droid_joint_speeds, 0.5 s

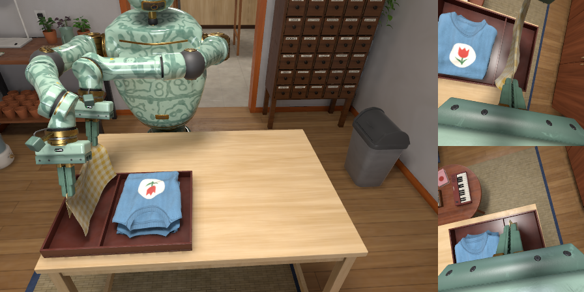R joints 114 13 -103 46 -113 80 12, 750 -153 956, 43 0 -90, 1 -100 0, 2. L joints 112 -13 -88 65 108 -101 111, 552 -150 960, 37 -8 -92, 0 -100 9, 2. Torso joints 206. Base. Camera 1276 175 1479, -80 6 -60, 6 100 2

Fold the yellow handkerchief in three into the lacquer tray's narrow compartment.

[-0.12, -0.27, 0.01, -0.63, 0.16, 0.18, -0.48, 0.96, -0.13, -0.02, 0.06, -0.19, 0.09, 0.03, -0.20, 1.00, 0.000, 0.000, 0.000, 0.000]
